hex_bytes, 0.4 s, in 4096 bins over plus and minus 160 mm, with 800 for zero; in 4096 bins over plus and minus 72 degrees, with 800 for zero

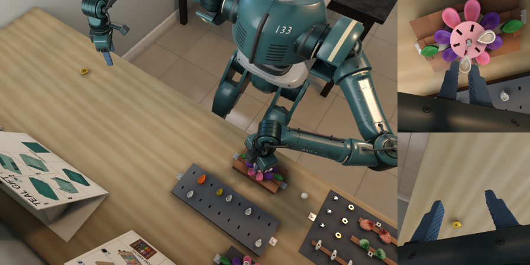R -329 804 794, -1 100 -1, 7 -1 -100, 62. L 192 875 377, 0 100 0, 41 0 -91, 16. Base. Camera 962, 1 87 50, 100 -1 0

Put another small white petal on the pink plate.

8008008008008008007067F57FC876800800800E45800800800
